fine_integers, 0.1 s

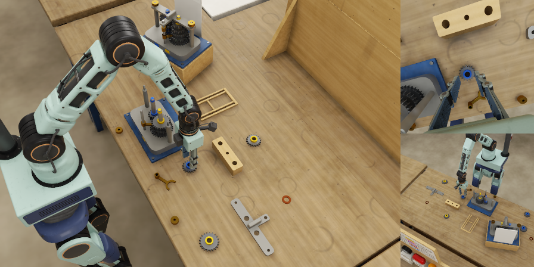R 441 -63 62, -1 0 -100, 0 -100 0, 42. Base. Camera 86 -751 1301, 29 50 -81, 87 -50 0
44079,-6280,6212,-31386,25,131,4213,0,0,0

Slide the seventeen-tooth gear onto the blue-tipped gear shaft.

44116,-6416,4312,-31384,18,139,4213,14,0,0
